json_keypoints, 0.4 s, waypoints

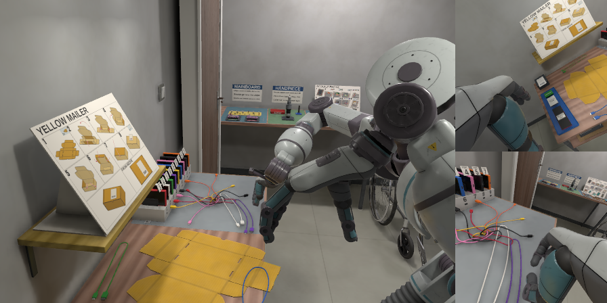R 544 -425 57, 29 3 -96, 0 -100 -3, 6, tips 24 39 133, 27 77 135, 8 54 93. L 458 449 479, 0 0 -100, -100 0 0, 119, tips 21 14 152, 30 -130 154, 6 -130 154. Base. Camera 566 998 825, 7 -94 -35, -100 -8 2
{"right": {"points": [509.6, -428.1, 172.1, 544.3, -412.0, 57.7, 544.2, -437.8, 56.9], "thumb": [24.3, 39.3, 133.2], "index": [26.7, 77.0, 135.1], "middle": [8.3, 54.1, 92.6]}, "left": {"points": [458.0, 449.0, 598.8, 388.5, 448.8, 478.8, 527.5, 449.4, 478.8], "thumb": [21.4, 13.5, 151.9], "index": [29.9, -129.6, 153.6], "middle": [5.8, -130.1, 154.5]}, "base": [0.0, 0.0, 0.000]}

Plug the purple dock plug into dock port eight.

{"right": {"points": [516.5, -404.4, 167.4, 540.0, -376.0, 52.5, 551.2, -399.4, 51.9], "thumb": [24.4, 38.9, 132.9], "index": [26.5, 76.9, 135.5], "middle": [8.4, 54.2, 93.1]}, "left": {"points": [457.7, 448.8, 598.9, 388.2, 448.6, 478.9, 527.2, 449.3, 478.9]}, "base": [0.1, 0.0, 0.000]}
